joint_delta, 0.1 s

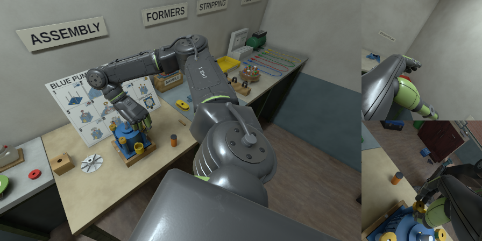R joints 101 60 -115 90 114 -108 -150, 367 -382 963, 0 0 -100, -100 3 0, 20, tips 16 29 124, 24 64 125, 6 64 125, -10 40 66, -21 39 60. L joints 13 111 28 135 45 -72 150, 434 335 1411, 95 -26 -16, -30 -91 -29, 96, tips 15 12 123, 21 -106 124, 4 -106 125, -13 -107 122, -28 -104 102. Torso joints 446. Base. Head -65 45. Camera 56 -74 1417, 30 -64 -71, -91 -43 0

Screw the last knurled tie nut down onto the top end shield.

R491515511477537517569498t499499500i499499500m500499500r500500500l500500500 B500500500
